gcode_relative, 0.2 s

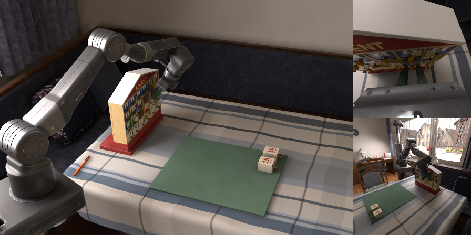R 739 106 171, -20 55 -81, 94 34 0, 21. Base. Camera -462 -1226 1134, 60 61 -52, 69 -72 -5

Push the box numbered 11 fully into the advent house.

G91 G1 X-2.6 Y8.6 Z-0.4
